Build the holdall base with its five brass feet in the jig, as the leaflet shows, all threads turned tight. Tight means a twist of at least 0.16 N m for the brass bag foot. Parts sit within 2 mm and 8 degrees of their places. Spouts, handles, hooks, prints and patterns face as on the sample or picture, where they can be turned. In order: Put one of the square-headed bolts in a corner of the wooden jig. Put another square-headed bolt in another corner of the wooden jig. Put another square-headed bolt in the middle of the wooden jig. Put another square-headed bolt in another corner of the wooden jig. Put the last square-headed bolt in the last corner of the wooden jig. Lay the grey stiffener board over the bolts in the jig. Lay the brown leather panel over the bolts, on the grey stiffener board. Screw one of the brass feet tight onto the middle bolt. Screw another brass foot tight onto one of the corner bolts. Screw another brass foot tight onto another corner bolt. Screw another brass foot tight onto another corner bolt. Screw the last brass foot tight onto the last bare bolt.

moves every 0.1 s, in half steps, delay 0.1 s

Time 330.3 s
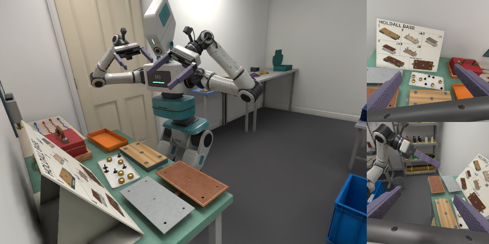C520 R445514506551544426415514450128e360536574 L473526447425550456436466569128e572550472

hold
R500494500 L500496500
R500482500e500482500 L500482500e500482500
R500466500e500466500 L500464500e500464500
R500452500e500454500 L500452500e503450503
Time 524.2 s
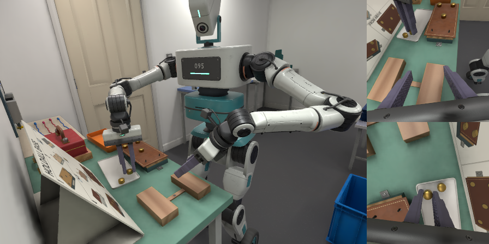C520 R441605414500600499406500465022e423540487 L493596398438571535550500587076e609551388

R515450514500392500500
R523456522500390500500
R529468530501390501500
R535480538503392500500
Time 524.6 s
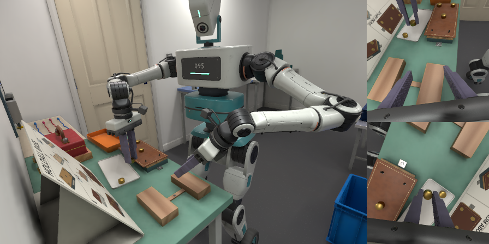C520 R444596418500600499461499408022e420534489 L493596398438571535550500587076e609551388

R538490541501392499500
R540496543501392499500
R540498543500392500500
R541498541500392500500
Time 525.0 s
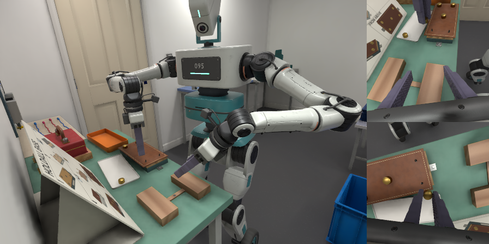C520 R453593426500600499541499409022e418532493 L493596398438571535550500587076e609551388

R541500541501392501500
R538498541501392501500
R535498538501390499500
R532498533501390499500
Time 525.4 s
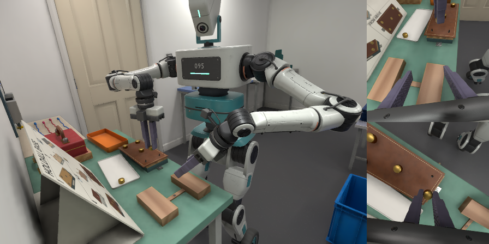C520 R462593435500600499595500467022e416531495 L493596398438571535550500587076e609551388

R526498527500392500500
R522498521500402500500
R515500514500420500500
R509500508501446501500
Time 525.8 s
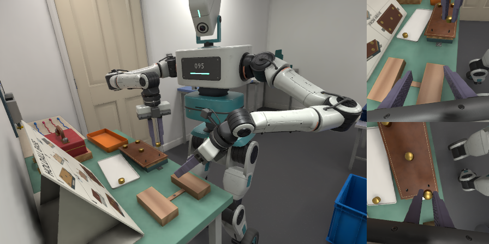C520 R467593441500600500591500542022e416530496 L493596398438571535550500587076e609551388

R502500504500476500500
R500500500500494500500
R500500500
hold
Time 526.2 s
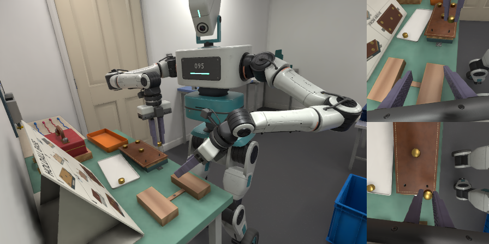C520 R468593441500600500582500557022e416530496 L493596398438571535550500587076e608551388

R500506500500498500500
R497518500
R496532502500496500500
R494542503500494500500
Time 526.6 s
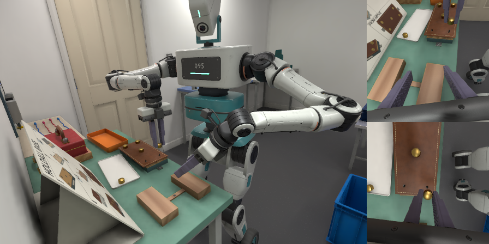C520 R467596442500600500581500558022e416531496 L493596398438571535550500587076e609551388

R494542503
R496534502500498500500
R500524500
R500518500
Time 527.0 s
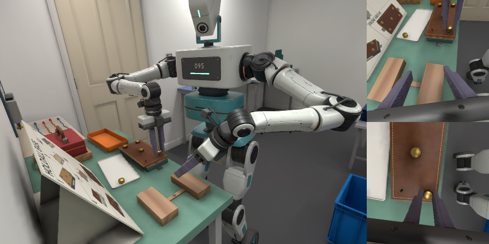C520 R466604442500600500580500561022e416535498 L493596398438571535550500587076e609551388

R500512500
hold
hold
R500506500500546500500
R500504500500594500500
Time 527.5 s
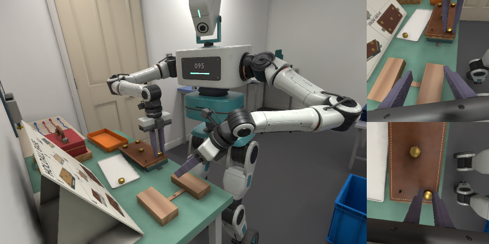C520 R467605442500600500580500561022e416536498 L493596398438571535550500587076e609551388

R500504500500614500500
R500506500500616500500
R500504500500616500500
R499504499500616500500
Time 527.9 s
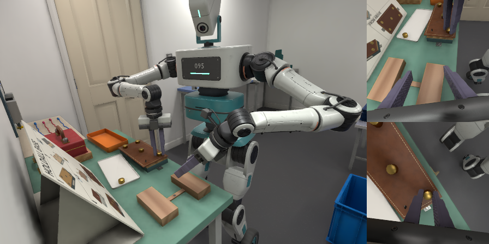C520 R467605442500600500599500489022e416539498 L493596398438571535550500587076e609551388

R499504499500616500500
R499504499500618500500
R500504500500618500500
R499504501500616500500
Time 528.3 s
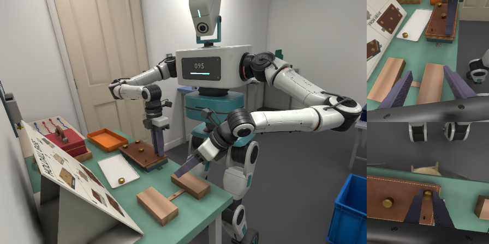C520 R466605442500600500556500417022e417542498 L493596399438571535550500587076e609551388

R499504501500616500500
R499504501500616500500
R499504501500616500500
R499504501500616500500
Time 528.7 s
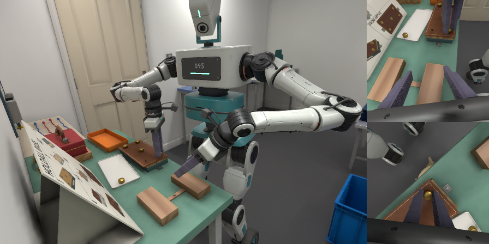C520 R466605442500600500474500404022e418546499 L493596398438571535550500587076e609551388

R500504500500616500500
R500504500500616500500e503504500
R500504500500616500500
R500504500500616500500e500500500
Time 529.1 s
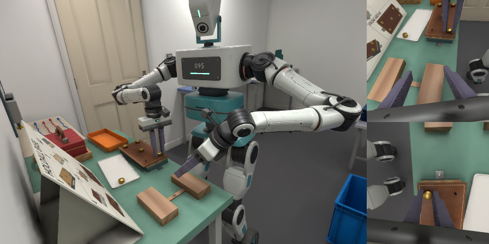C520 R466605442500600500410500457022e419549500 L493596398438571535550500587076e609551388

R500504500500618500500e499496499
R500504500500618500500
R500504500500616500500e500502500
R500504500500616500500e500500500
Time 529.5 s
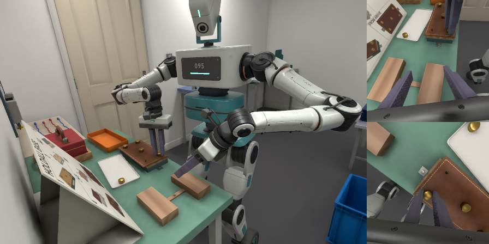C520 R467605442500600500409500541022e419550500 L493596398438571535550500587076e608551388

R500504500500616500500
R500504500500616500500e500498500
R500504500500616500500e499494499
R500504500500616500500
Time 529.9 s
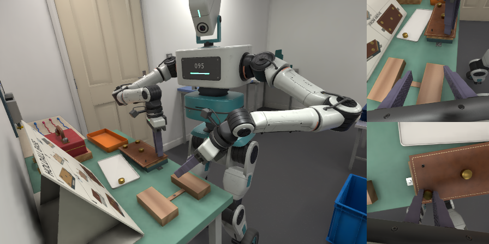C520 R467605442500600500471500596022e419549499 L493596398438571535550500587076e609551388

R500504500500616500500
R500504500500608500500
R500504500500570500500
hold
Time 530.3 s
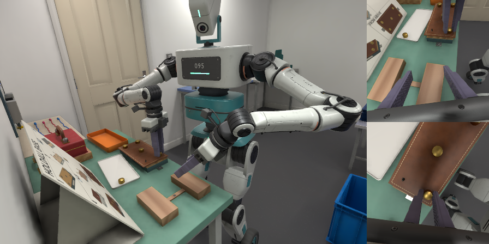C520 R467605442500600500552500586022e421553500 L493596398438571535550500587076e609551388

hold
hold
R500504500500494500510
R500504500500478500509
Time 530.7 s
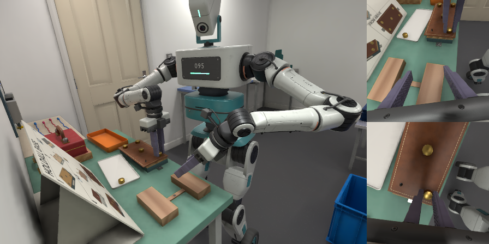C520 R467605442500600500561500579022e421553500 L493596398438571535550500587076e608551388

R500504500500440500500
R499502499500402500500
R500500500500384500500
R500498500501380499500
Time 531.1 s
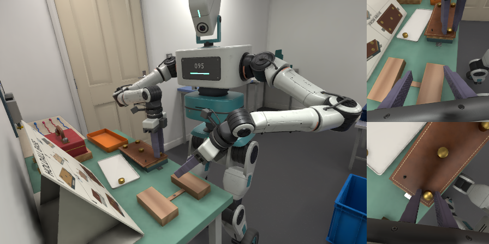C520 R466606442500600500523500597031e420551500 L493596398438571535550500587076e609551388

R500498500500380500500
R500500500500380500500
R500500500500380500500
R500500500500380500500
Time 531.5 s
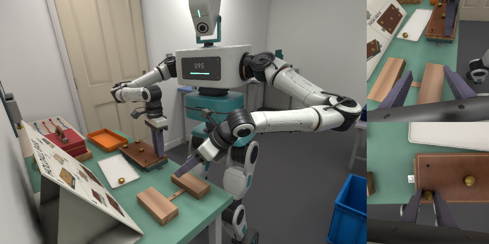C520 R467606442500600500438500578031e418546499 L493596398438571535550500587076e609551388

R500500500500380500500
R500500500501380499500
R500500500501380499500
R500498500500380500500
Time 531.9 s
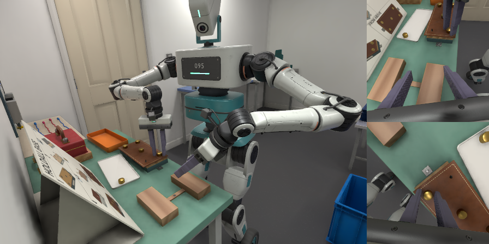C520 R467606442500600500400500500031e417542498 L493596398438571535550500587076e609551388

R500498500500380500500
R500500500500380500500
R500500500500380500500
R500500500501380499500
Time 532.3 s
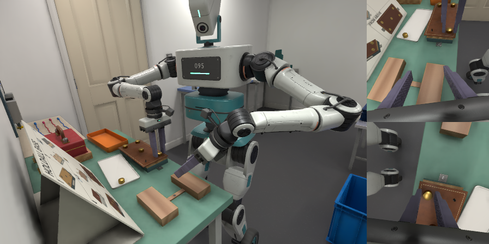C520 R467606442499600500438500422031e416538498 L493596398438571535550500587076e609551388

R500500500501380499500
R500500500500380500500e497480497
R500500500500380500500
R500500500500380500500
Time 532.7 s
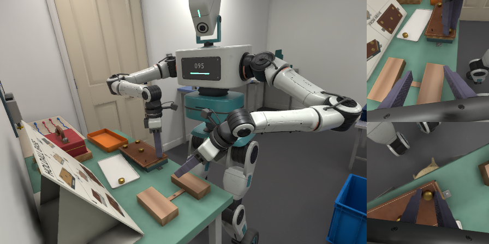C520 R467606442500600500523500403031e416535497 L493596398438571535550500587076e609551388

R500500500500380500500
R500500500500380500500
R500500500500380500500
R500500500500380500500
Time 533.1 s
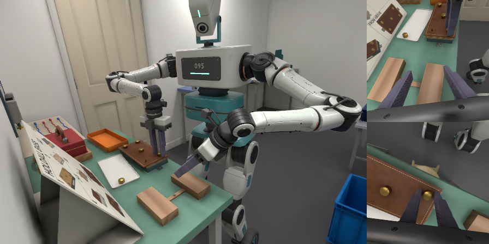C520 R467606442500600500591500457031e416532497 L493596398438571535550500587076e608551388

R500498500500382500500
R500498500501390501484
R500500500501434501500
R500500500500482500500
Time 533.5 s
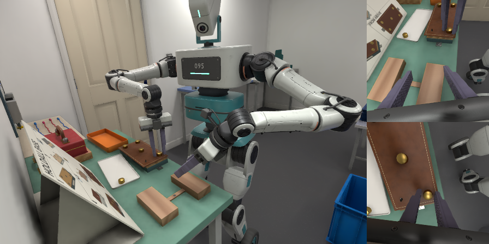C520 R467605442500600500591500542031e415530497 L493596398438571535550500587076e608551388

R500500500500506500500
R500500500500520500500
R500500500500558500500
R500500500500598500500
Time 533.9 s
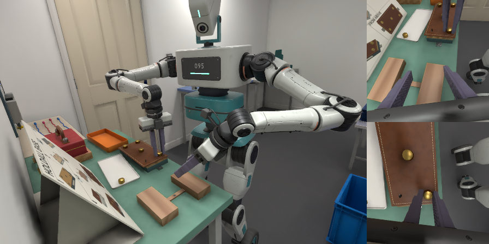C520 R467605442500600500590500544023e416530496 L493596398438571535550500587076e608551388

R500500500500616500500
R500502500500620500490e499508504
R500502500500620500500
R500500500500620500500
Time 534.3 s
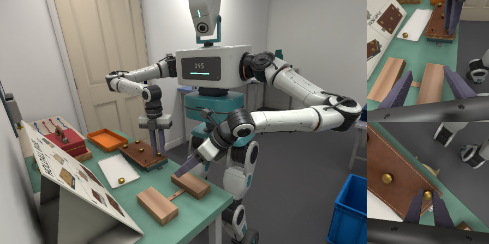C520 R466606442500600500594500466023e416532497 L493596398438571535550500587076e609551388

R500500500500620500500
R500502500499620501500
R500502500499620501500
R501502499499620499500
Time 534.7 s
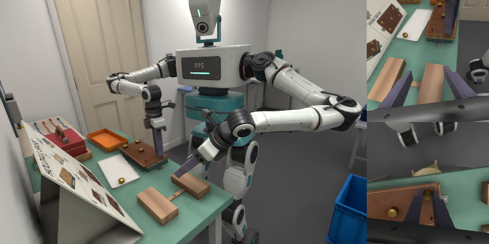C520 R466606442500600501531501405023e416535497 L493596398438571535550500587076e609551388

R501502499499620499500
R501502499500620500500e500512503
R501502499500620500500
R501502499500620500500
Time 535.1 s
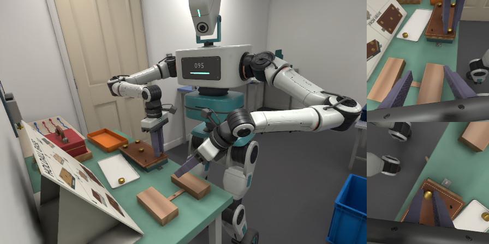C520 R466606442500600501445500416023e416538498 L493596399438571535550500587076e608551388

R501502499499620501500
R500502497499620501500
R499502499497620500500
R499502499497620500500
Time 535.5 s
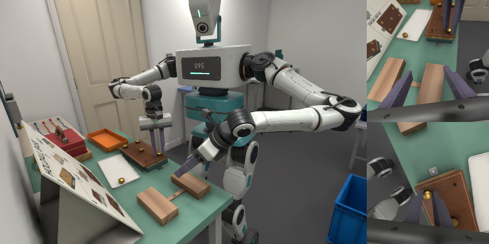C520 R467606442499600501400500491023e417541498 L493596399438571535550500587076e608551388

R499502499500620500500
R500502497500620500500
R499502499500620500500e504514501
R500502500499620501500
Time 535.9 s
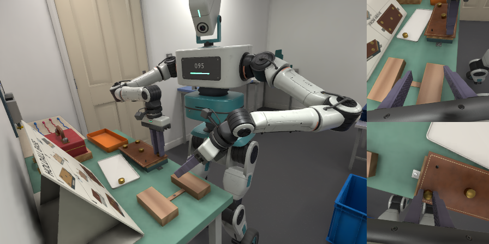C520 R467606442500600501431500572023e418546499 L493596398438571535550500587076e609551388

R499502499499620501500
R499502499500620500500
R499502499500620500500
R500502500500612500500
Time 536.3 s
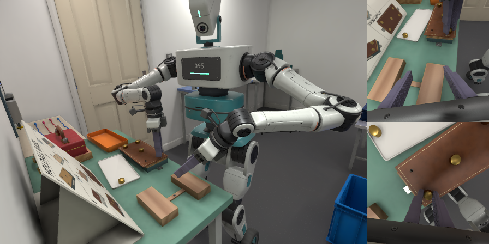C520 R467606442500600500514500599023e419550500 L493596398438571535550500587076e609551388

R500502500500570500500
R500502500500526500500
hold
hold
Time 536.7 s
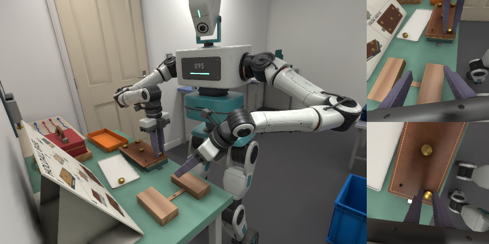C520 R467606442500600500563500578023e421553500 L493596398438571535550500587076e608551388

R500502500500490500510
R500502500500476500508
R500502500500438500500
R500502500500400500500
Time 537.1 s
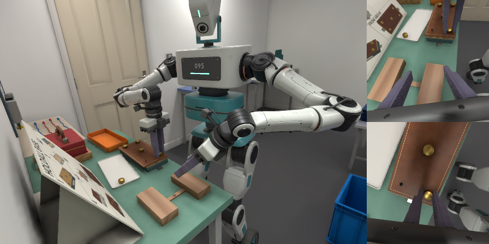C520 R467606442500600500557500582023e420553500 L493596398438571535550500587076e608551388

R500500500500382500500
R500498500500380500500
R500500500500380500500
R500500500500380500500
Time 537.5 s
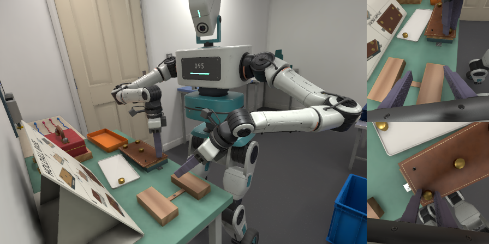C520 R467606442500600500480500598031e419548499 L493596398438571535550500587076e608551388

R499498499500380500500
R500500500500380500500
R500500500500380500500
R500500500499380499500
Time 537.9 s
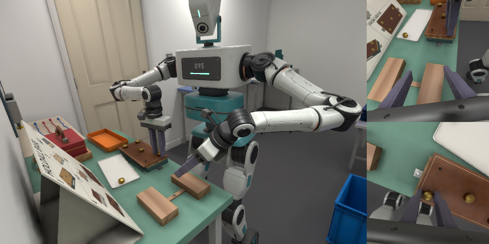C520 R466606442499600500411499545031e418544499 L493596398438571535550500587076e608551388

R500500500500380500500
R500500500500380500500
R500500500501380499500
R500498500501380499500e497474494
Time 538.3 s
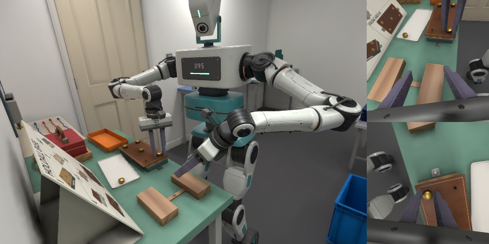C520 R466606442499600500409499458031e417540498 L493596398438571535550500587076e608551388

R500498500500380500500
R501500499500380500500
R500500500500380500500
R500500500500380500500
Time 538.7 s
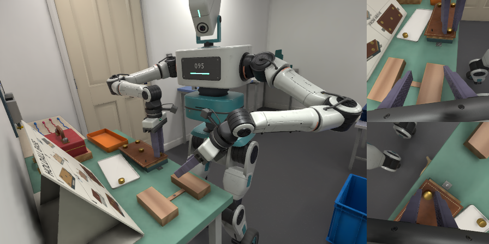C520 R466606442500600500477500403031e416536498 L493596398438571535550500587076e609551388

R500500500500380500500
R500500500500380500500
R500500500500380500500
R500500500500382500500
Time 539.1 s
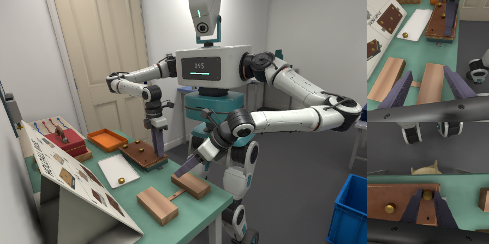C520 R466606442500600500562500421031e416533497 L493596398438571535550500587076e609551388

R500500500501382501500
R500500500501380501500
R500498500500380500500
R500500500500388500485
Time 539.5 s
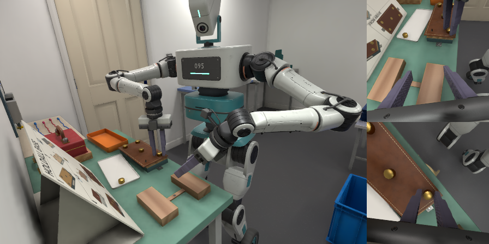C520 R466606442500600500600500499031e416531497 L493596398438571535550500587076e609551388

R500500500500434500500
R500500500500482500500
R500500500500506500500
R500500500500520500500
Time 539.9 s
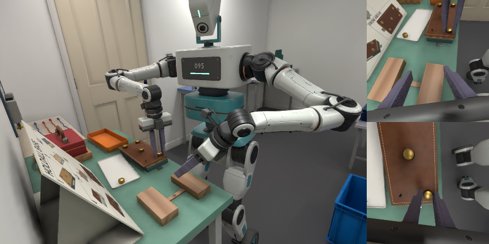C520 R467606442500600500588500548023e415529497 L493596398438571535550500587076e609551388

R500500500500560500500
R500500500500598500500
R500500500500616500490
R500500500500620500500e501504499
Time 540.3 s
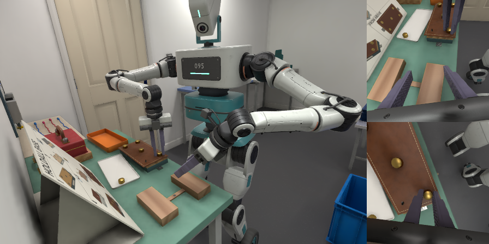C520 R467606442500600500600500508023e415531497 L493596398438571535550500587076e609551388

R500500500500620500500
R500500500500620500500
R500500500499620499500
R501500499499620499500
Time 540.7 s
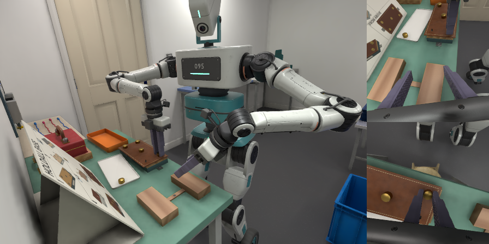C520 R466606442499600500568501427022e416532497 L493596398439571535550500587076e609551388

R501500499500620500500
R501500499500620500500
R501500499499620499500
R500500500499620499500
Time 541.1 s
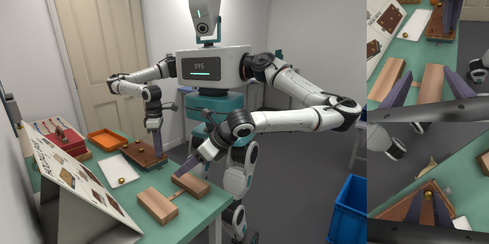C520 R466606442500600501485501401022e416536497 L493596398438571535550500587076e609551388

R500500500500620500500
R501500499500620500500
R501500499499620501500
R500500500499620501500
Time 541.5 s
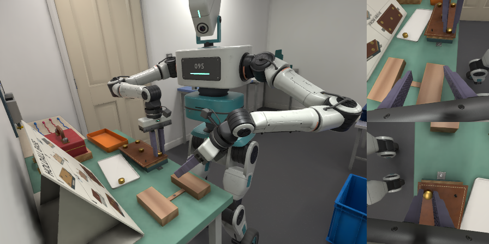C520 R466606442500600501413500450022e416539498 L493596398438571535550500587076e609551388

R500500500500620500500
R500500500500620500500
R499500499500620500500
R499502499499620501500
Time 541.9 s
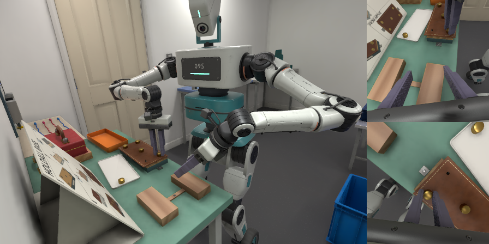C520 R467606442500600500407500537022e417543499 L493596398438571535550500587076e609551388

R499502499499620501500e504512501
R499500499500620500500
R499500499500620500500
R500502500501620501500
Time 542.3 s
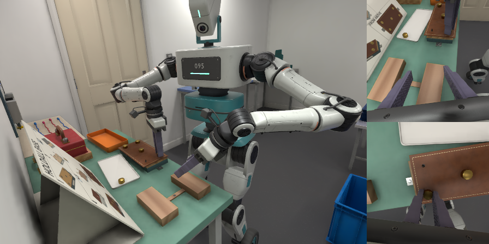C520 R467606442500600500471500596022e418547499 L493596398438571535550500587076e609551388

R500502500501620501500
R500502500500610500500
R500502500500570500500
hold
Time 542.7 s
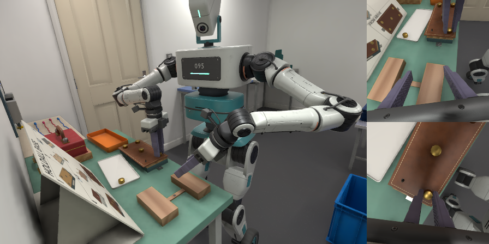C520 R467606442500600500555500584023e420552500 L493596398438571535550500587076e609551388

hold
R500502500500500500500
hold
R500502500500498500510
R500502500500492500508
R500502500500478500500
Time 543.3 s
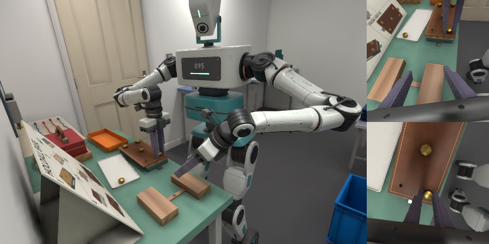C520 R467606442500600500564500577023e421553500 L493596398438571535550500587076e608551388

R500502500500440500500
R500500500500400500500
R500498500500382500500
R500498500500380500500
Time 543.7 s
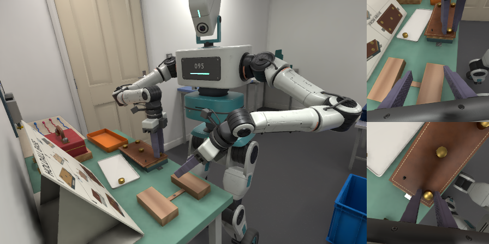C520 R467606442500600500526500597031e420550499 L493596398438571535550500587076e608551388

R500498500500382500500
R500500500500380500500
R500500500500380500500
R500500500500380500500
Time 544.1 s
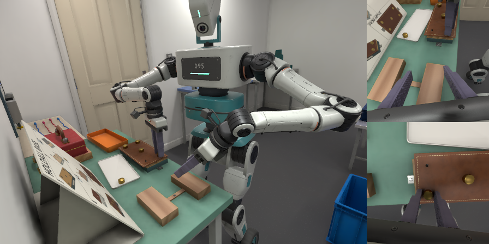C520 R467606442500600500440500580031e418546499 L493596398438571535550500587076e608551388

R500500500501380499500
R500500500500380500500
R500500500500380500500
R500498500500380500500
